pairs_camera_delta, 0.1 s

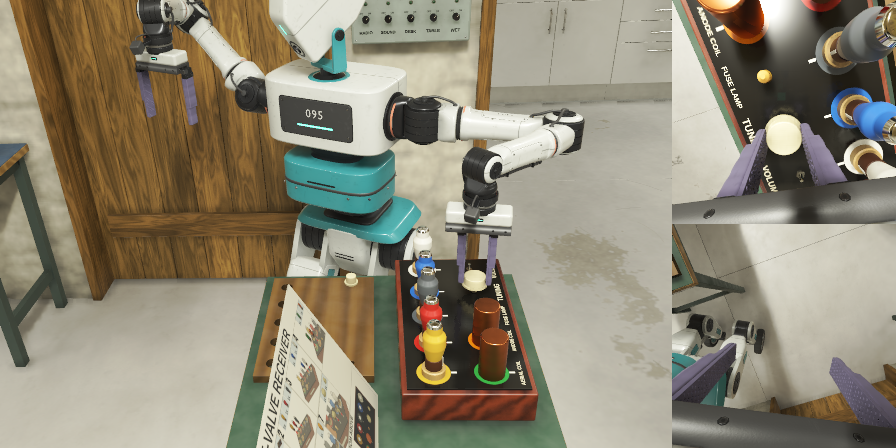R -416 -275 1685, 5 87 50, -87 -21 45, 128. L 294 111 1408, 5 87 50, -97 -7 22, 45. Base. Camera 1724, -5 -87 -50

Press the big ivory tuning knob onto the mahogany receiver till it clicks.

R: position x=+0 y=+0 z=+0 | L: position x=+0 y=+1 z=+0 grip=-10 | base forward=+0 left=+0 turn_left=+0.0
